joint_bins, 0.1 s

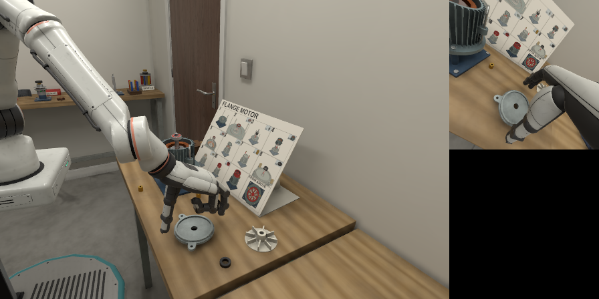R joints 45 29 102 42 46 -110, 571 -335 60, 1 -1 -100, 97 22 1, 136, tips 21 -13 176, 34 146 178, 9 147 178, -14 57 94, -31 56 84. Torso joints 504. Base. Camera 459 -889 512, 30 86 -41, 95 -32 3

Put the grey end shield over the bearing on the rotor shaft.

128 129 128 130 127 127 252 128 128 128 128 128 128 128 128 128 128 128 128 128 128 128 128 128 128 128
